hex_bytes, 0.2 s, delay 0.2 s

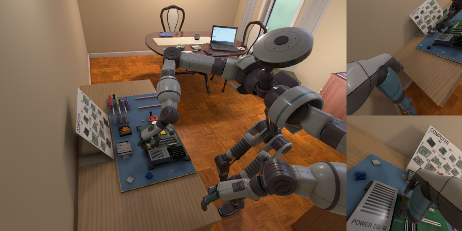R -70 894 788, 1 100 0, -99 1 -17, 10, tips 24 36 133, 26 79 135, 9 54 85. L 254 713 364, 1 100 0, 100 -1 -1, 119, tips 22 14 152, 30 -130 154, 6 -130 154. Base. Camera 949, 5 63 78, 100 -9 0

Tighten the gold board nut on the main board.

8007FF793800800800E9F8008008008008008008007FF80E800800800800800800000800800800800800800800800800800800800
